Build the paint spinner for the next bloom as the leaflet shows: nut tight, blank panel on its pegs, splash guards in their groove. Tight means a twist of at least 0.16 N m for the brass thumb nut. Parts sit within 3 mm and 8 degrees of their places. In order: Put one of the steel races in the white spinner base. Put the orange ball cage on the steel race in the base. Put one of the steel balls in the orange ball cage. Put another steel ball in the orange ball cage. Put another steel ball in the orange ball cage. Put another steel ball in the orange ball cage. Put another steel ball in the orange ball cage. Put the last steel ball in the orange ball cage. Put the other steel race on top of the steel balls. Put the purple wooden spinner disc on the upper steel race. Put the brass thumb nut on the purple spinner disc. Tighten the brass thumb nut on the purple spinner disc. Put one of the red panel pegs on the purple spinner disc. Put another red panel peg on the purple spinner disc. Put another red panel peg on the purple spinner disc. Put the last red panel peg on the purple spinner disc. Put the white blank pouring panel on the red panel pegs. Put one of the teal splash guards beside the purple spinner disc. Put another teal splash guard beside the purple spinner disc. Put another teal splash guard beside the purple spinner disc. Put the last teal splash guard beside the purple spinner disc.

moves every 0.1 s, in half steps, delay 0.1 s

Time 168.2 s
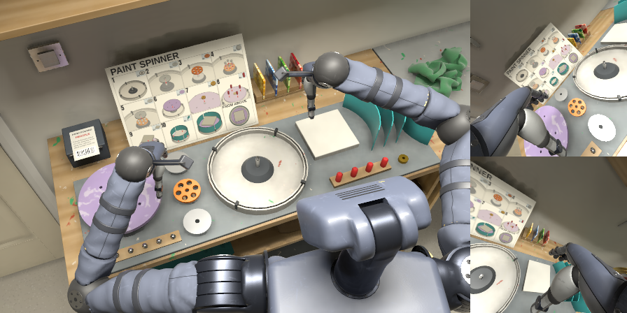C555 R541722451500600500498500600096t515488623i521606624m504606625r487607622l472604602e616699406 L447740406500600500502500400096t515512623i521394624m504394625r487393622l472396602e415746334

hold
B501500506
B505500520
R498500500 L498500500 B509500538
B512501553
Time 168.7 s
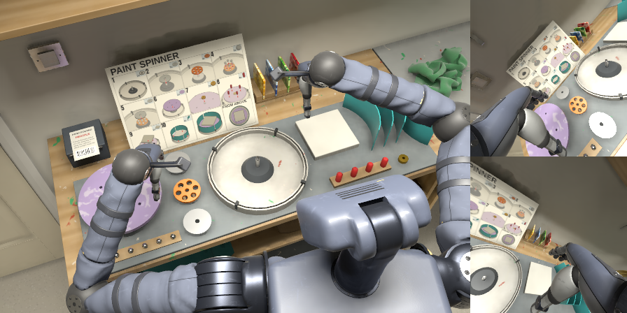C555 R534722453500600500493500600096t515488623i521606624m504606625r487607622l472604602e611699412 L443740403500600500508500400096t515512623i521394624m504394625r487393622l472396602e414746328

R493502503 B514501562
L497502497 B515501562
B513501556
B510500544
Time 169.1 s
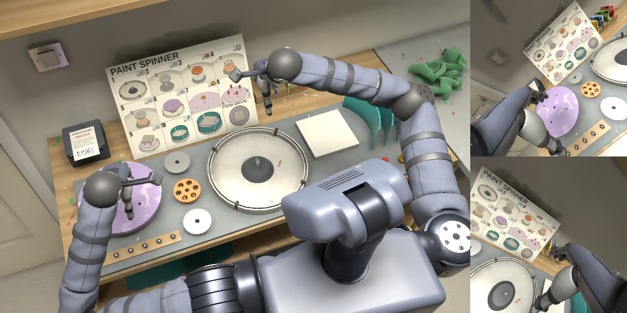C555 R509722454500600500477500597096t515488623i521606624m504606625r487607622l472604602e595699425 L427741390500600500523500403096t515512623i521394624m504394625r487393622l472396602e412747314

B506500527
R504498499 L504498501
R506498499 L505498503
hold
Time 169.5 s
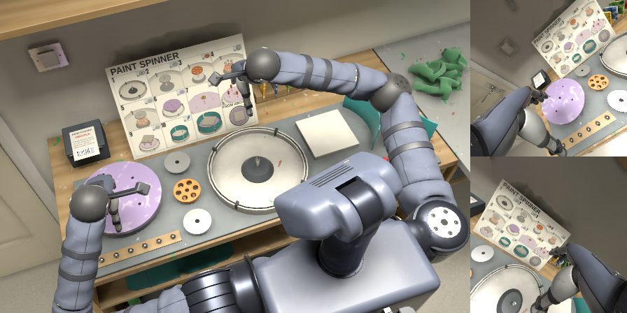C555 R500722454500600500470500595096t515488623i521606624m504606625r487607622l472604602e584699432 L422741384500600500530500405096t515512623i521394624m504394625r487393622l472396602e412747305

hold
hold
hold
hold
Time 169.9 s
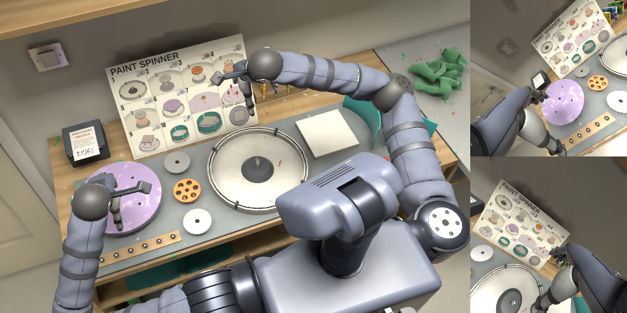C555 R500722454500600500470500595096t515488623i521606624m504606625r487607622l472604602e585699431 L422741385500600500530500405096t515512623i521394624m504394625r487393622l472396602e411747306

hold
hold
R500502498
R499504496496498501500
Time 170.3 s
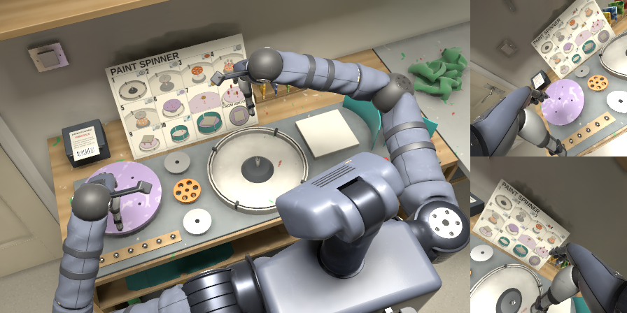C555 R500722454500600500470500595096t515488623i521606624m504606625r487607622l472604602e585699431 L422740385500600500530500405096t515512623i521394624m504394625r487393622l472396602e411747306

R497508493493496504500e504502501
R496510491488494506500e512500501
R497512487486492507500e514502501
R496514483484490509500e516504502
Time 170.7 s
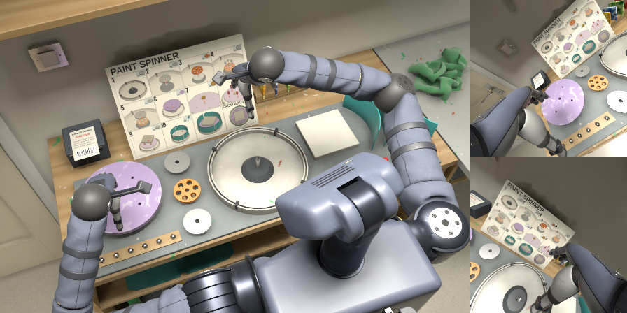C555 R499724451497600492466506594096t515488623i521606624m504606625r487607622l472604602e587699432 L422740385500600500530500405096t515512623i521394624m504394625r487393622l472396602e411747306

R493518476479490512500e518506502
R492516472476490513500e518508502
R491514467474488516500e524508502
R488510462469488519500e529504500
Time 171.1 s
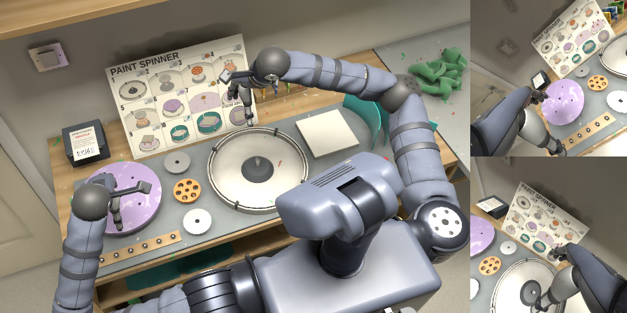C555 R497727444489596475457518589096t515488623i521606624m504606625r487607622l472604602e591701432 L422740385500600500530500405096t515512623i521394624m504394625r487393622l472396602e412747306

R487504458465490525500e529506500
R484496453463492528500e529510500
R481486450457494533500e529512500
R475472447453498536500e531508499
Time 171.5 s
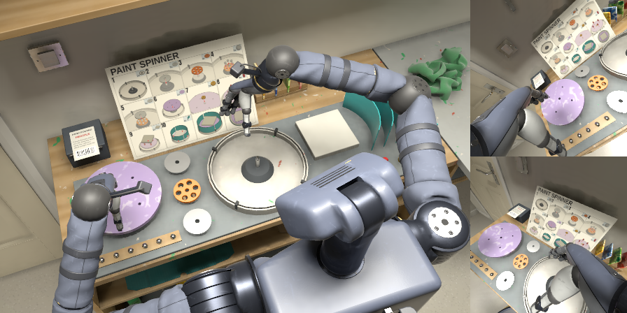C555 R493726434473582449447532578096t515488623i521606624m504606625r487607622l472604602e597703432 L422740385500600500530500405096t515512623i521394624m504394625r487393622l472396602e411746306

R473458447450502540500e533504497
R475442449445506543500e531502497
R477428456441512544500e536504496
R481416469434516544500e534504496
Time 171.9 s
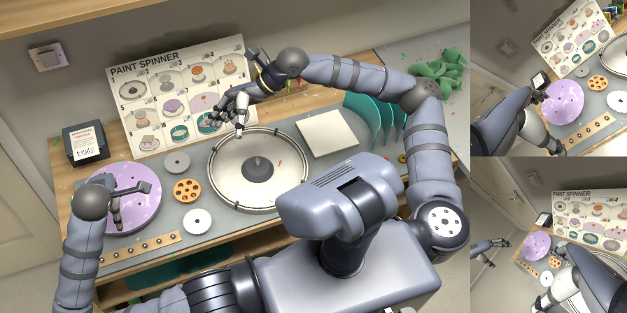C555 R487716423454550427439542567096t515488623i521606624m504606625r487607622l472604602e602703432 L422740385500600500530500405096t515512623i521394624m504394625r487393622l472396602e412747306

R487408487430520545500e532504495
R494404509426526542500e534502494
R501404531421532541500e534508494
R510410554417536538500e537506492
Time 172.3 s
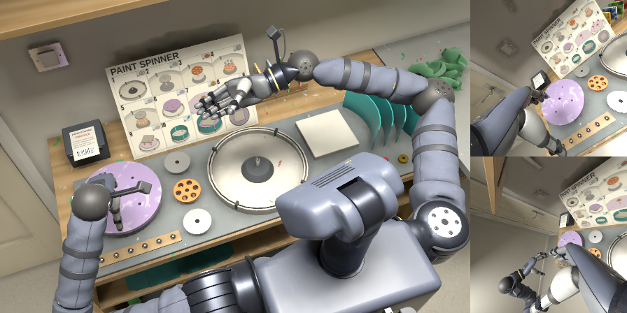C555 R484694421434492425434553553096t515488623i521606624m504606625r487607622l472604602e609703431 L422740385500600500530500405096t515512623i521394624m504394625r487393622l472396602e411747306

R521424577416538536500e535506492
R533442598414542533500e537506490
R543466615411546529500
R555490626408546524500
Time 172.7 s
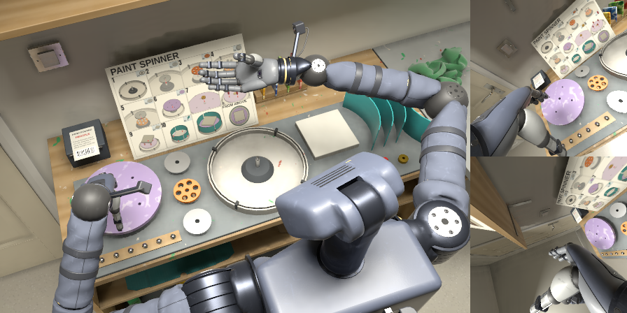C555 R490676445427435478432566533096t515488623i521606624m504606625r487607622l472604602e618705428 L422740385500600500530500405096t515512623i521394624m504394625r487393622l472396602e412746306

R567512626406544523500e540514487
R579528621406540523500e538518486
R587542613406534523500e539518484
R591548601405528527500e539520482 Le500500498
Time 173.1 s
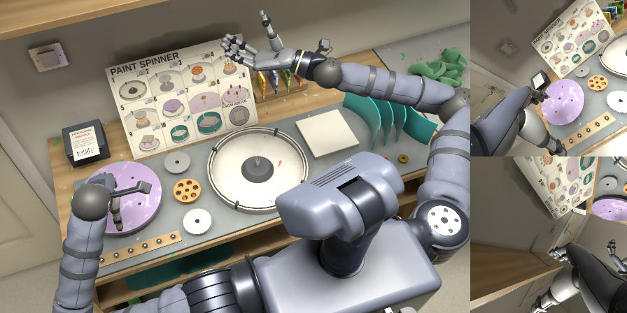C555 R504680470439431539428569510096t515488623i521606624m504606625r487607622l472604602e624707426 L422740385500600500530500405096t515512623i521394624m504394625r487393622l472396602e412746306

R593558585406526532500e541526483
R590562570408524532500e535524481
R586566555410522533500e533520481
R582568537415520532500e534518479
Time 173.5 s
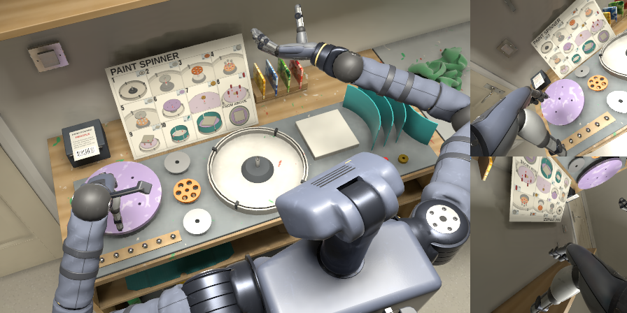C555 R524694490463465586414548483096t515488623i521606624m504606625r487607622l472604602e633711422 L422740385500600500530500405096t515512623i521394624m504394625r487393622l472396602e411747305

R577570522419518532500e534520477
R570568510421516531500e532518477
R566566501423516529500e532510477
R561562492426516526500e533508475
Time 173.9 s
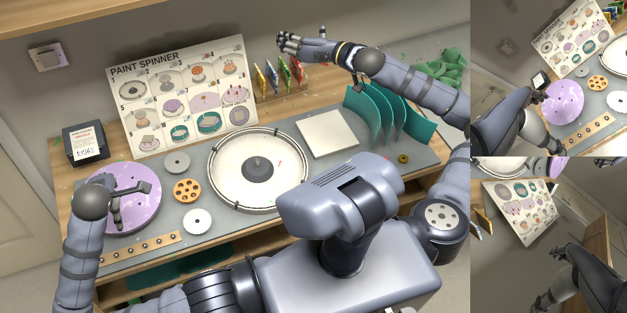C555 R541711494478516596404513476096t515488623i521606624m504606625r487607622l472604602e640716417 L422740385500600500530500405096t515512623i521394624m504394625r487393622l472396602e412746305

R561560483427516524500
R562556480430516521500
R565556476432518517500
R566550472435518516500
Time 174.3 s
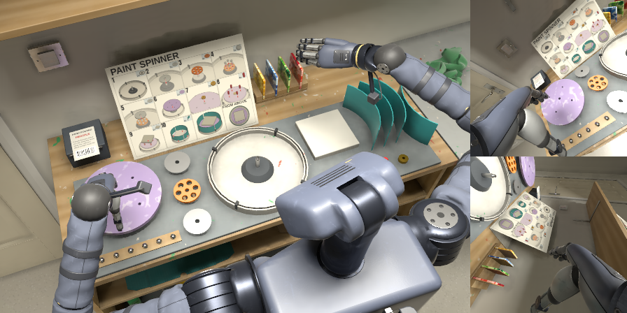C555 R556727489483564575402484491096t515488623i521606624m504606625r487607622l472604602e649717410 L422740385500600500530500405096t515512623i521394624m504394625r487393622l472396602e412746305

R564546470440518513500
R559540466444516512500
R556532464446514510500
R549524464451512509500
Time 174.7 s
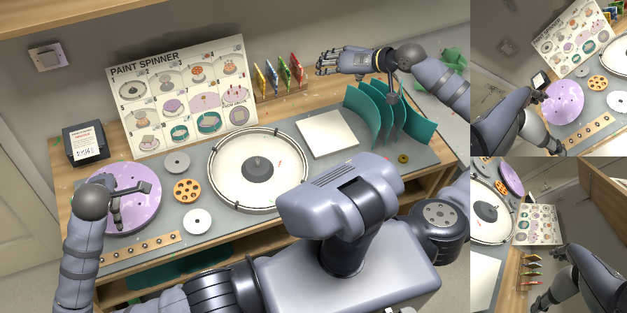C555 R568736482483586547403476509096t515488623i521606624m504606625r487607622l472604602e653717406 L422740385500600500530500405096t515512623i521394624m504394625r487393622l472396602e412746305

R543518467457512508500
R536514469463510508500
R531508474470508507500e514492483
R524504477474506506500e511490486
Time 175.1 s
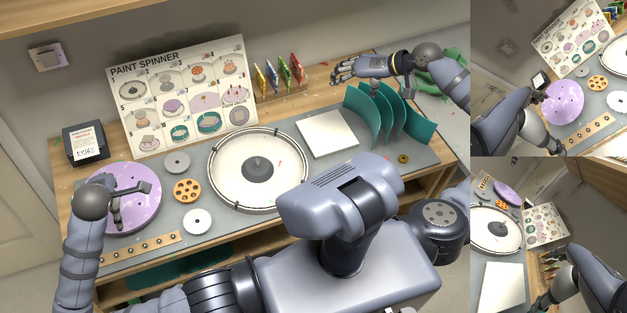C555 R577740474480596521406475524096t515488623i521606624m504606625r487607622l472604602e657716401 L422740385500600500530500405096t515512623i521394624m504394625r487393622l472396602e412746305

R519500482480506506500
R513502487485504503500
R508500492491502502500
hold
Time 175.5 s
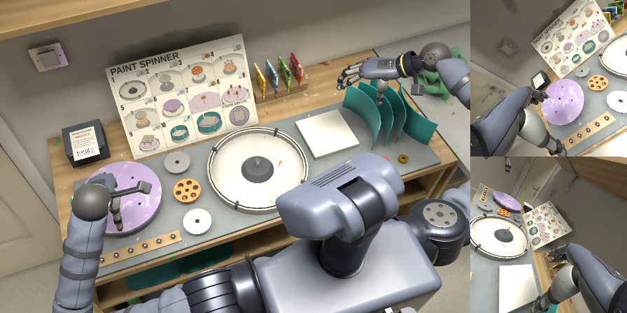C555 R580740470477597509408476531096t515488623i521606624m504606625r487607622l472604602e659715398 L422740385500600500530500405096t515512623i521394624m504394625r487393622l472396602e412746305

hold
R500502500 L502500500
R500510500 L509504504e497494497
R500520500 L523510507e494482492
R502538500 L546520515500498500500e488470491
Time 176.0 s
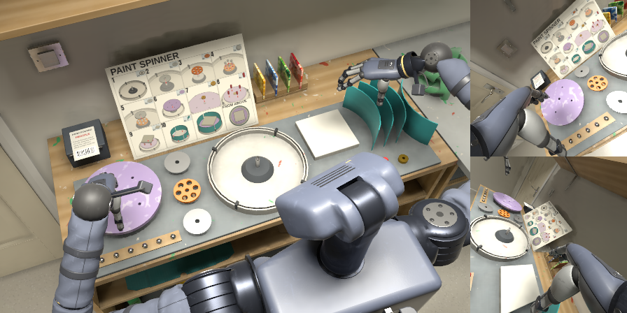C555 R580742470477597508408475531096t515488623i521606624m504606625r487607622l472604602e660715398 L424741385500600500530500405096t515512623i521394624m504394625r487393622l472396602e411745305

R502550500 L566528524
R500552500 L582534529500498500500
R500544500 L589538531500498500500e495500558
R500530500 L591538533500498498500e508528582
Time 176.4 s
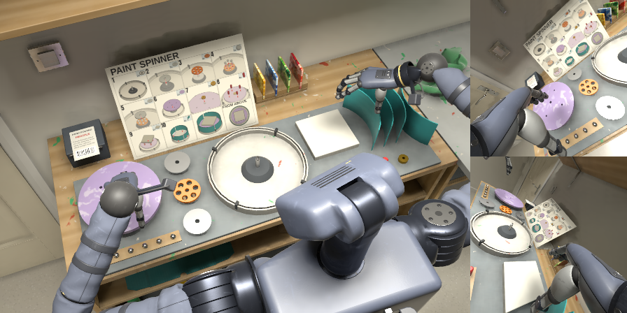C555 R581751470477597508408475531096t515488623i521606624m504606625r487607622l472604602e660717397 L438747390499600499531500405096t515512623i521394624m504394625r487393622l472396602e408740311

R500518500 L591540533500498498500e512526591
R500510500 L589544531500498500500e513516587
R500506500 L584550528500498500500e515516575
L565566521e517520543
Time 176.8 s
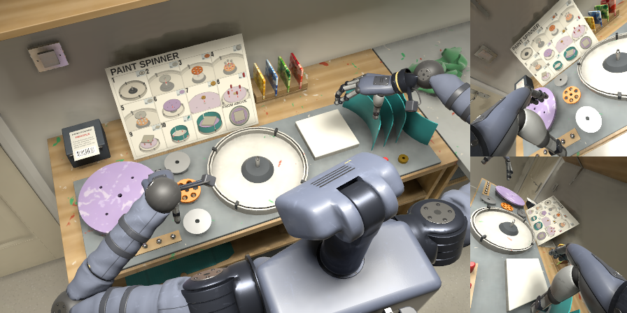C555 R581755470477597508408476531096t515488623i521606624m504606625r487607622l472604602e660718397 L455755397500600500533500406096t515512623i521394624m504394625r487393622l472396602e410744325

L540584513e516532504
L518592504e512534474
L506588499e509526461
L500574498e504516464
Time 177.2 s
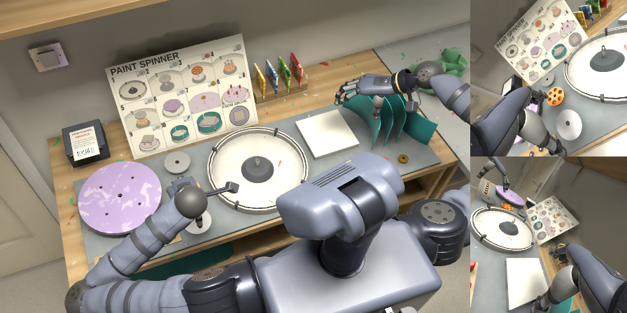C555 R581755470477597508408475531096t515488623i521606624m504606625r487607622l472604602e660718397 L465774400500600499533499406096t515512623i521394624m504394625r487393622l472396602e414751327

L500558500
L500538500
L500522500
L498512500
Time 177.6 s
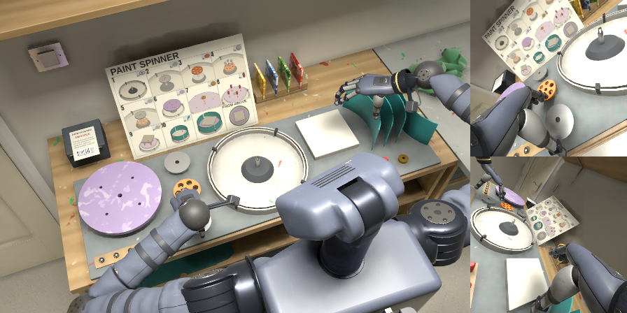C555 R581755470477597508408475531096t515488623i521606624m504606625r487607622l472604602e660718397 L465785400500600500533500406096t515512623i521394624m504394625r487393622l472396602e415753323

hold
hold
L500500500
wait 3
Li501500500r500508501l500501501
Li502500500m501500500r500538496l502520507
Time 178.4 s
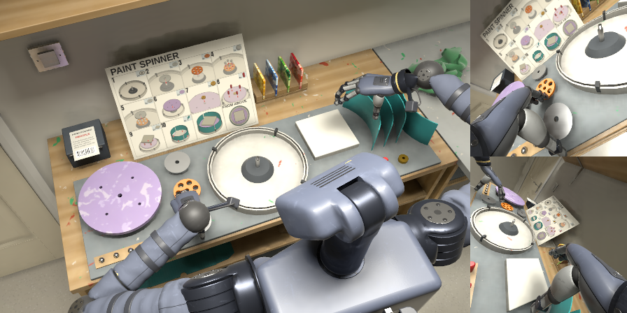C555 R581755470477597508408475531096t515488623i521606624m504606625r487607622l472604602e660718397 L465786400500600500533500406096t515512623i521394624m504394625r487393622l472396602e415753323

Lm502500500r502563471l505552499
Li502500500r502555450l507563471
Lr502528451l505543452
Lr501505472
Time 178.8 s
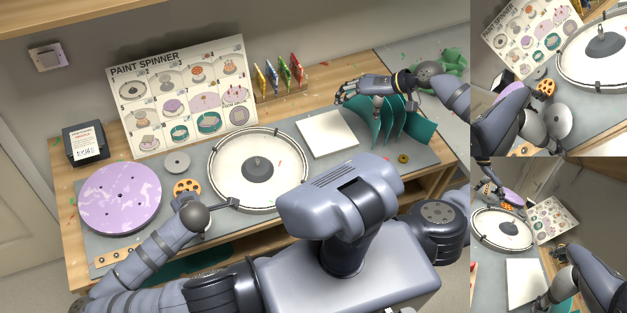C555 R581755470477597508408475531096t515488623i521606624m504606625r487607622l472604602e660718397 L465786400500600500533500406096t515512623i523395624m506394625r489459585l478457590e415753323

Ll501500484
Lr500500497l501500498
Lr500500498l501500498
Ri501500500r500492501l500499501 Ll500500498
Ri502500500m501500500r500462496l502480507
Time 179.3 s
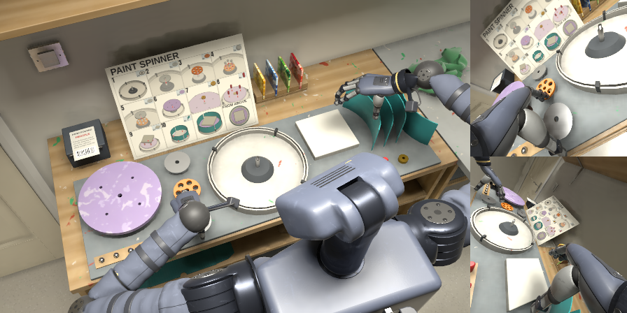C555 R581755470477597508408475531096t515488623i521606624m504606625r487607622l472604602e660718397 L465786400500600500533500406096t515512623i524395624m506394625r490460567l479462562e415753323

Rm502500500r502437471l505448499 Ll500500499
Ri502500500r502445450l507437472
Rr502472451l505457452
Rr501495472
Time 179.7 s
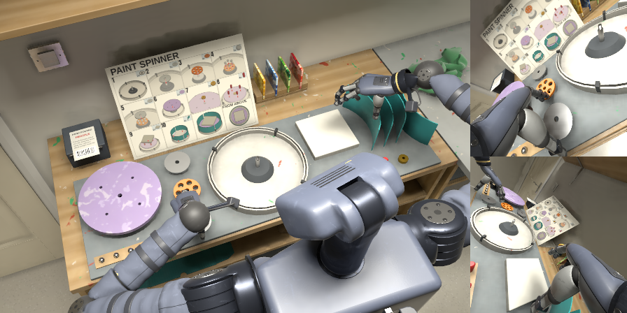C555 R581755470477597508408475531096t515488623i523605624m506606625r489541585l478543591e660718397 L465786400500600500533500406096t515512623i524395624m506394625r490460566l479461560e415753323

Rl500500481
Rr500501497
Rr500500498l501500498 L502506499t500495501i500506501m500505500
L502514499
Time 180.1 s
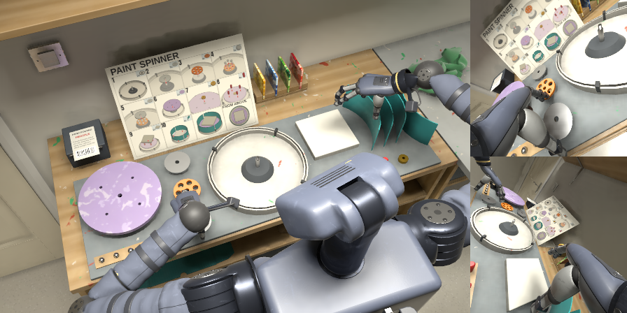C555 R581755470477597508408475531096t515488623i524605624m506606625r490541567l478539561e660718397 L465786400500600500533500406096t515512623i524395624m506394625r490460566l479461560e415754322

L502520500m500505500
L502524500t500495501i500502500m500501500l500499499
L502522500t500498500i500501500m500502500
L500514500i500499500
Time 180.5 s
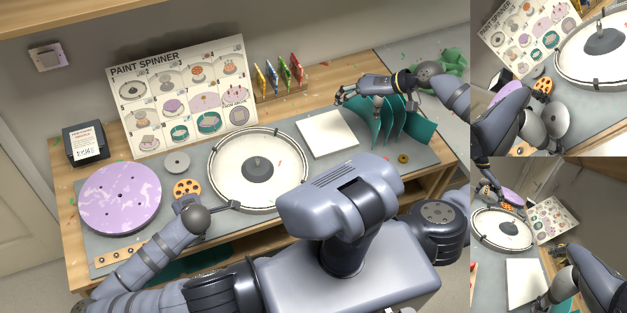C555 R581755470477597508408475531096t515488623i524605624m506606625r490540566l479539560e660718397 L466790400500600500533500406092t515507624i524401625m506399625r490460566l479461560e415755322

Li500499500
hold
L500500500
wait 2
Lt500494500i500505500m500505500
hold
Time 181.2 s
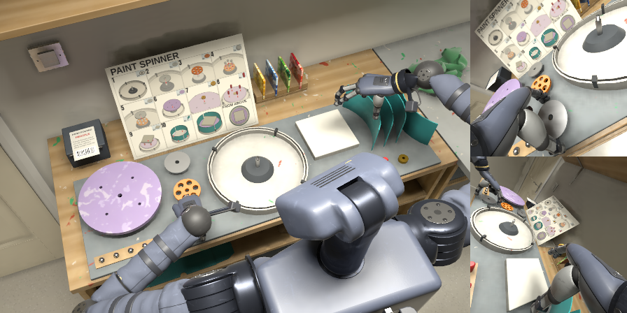C555 R581755470477597508408475531096t515488623i524605624m506606625r490540566l479539560e660718397 L466792400500600500533500406088t515504624i524402625m506401625r490460566l478461559e416755321

Lt500494500i500505500m500505500
Lt500494500i500505500m500505500
Lt500494500i500505500m501505500
Lt500497500i500505500m501505500
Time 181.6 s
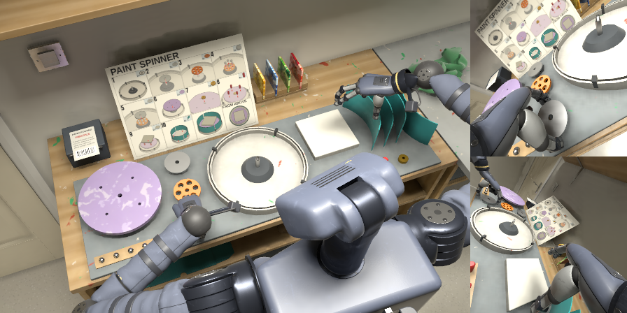C555 R581755470477597508408475531096t515488623i524605624m506606625r490540566l479539560e660718397 L466792400500600500533500406075t515498624i524408625m506407625r490460566l478461559e416755321

Li500501500m500501500
Lt500491501i500503501m500503500r500500499l501500499
Lt500483500i499506500m500506499r500500497l501500497
Lt501479500i499509501m500508500
Li499509500m500509499r500500497
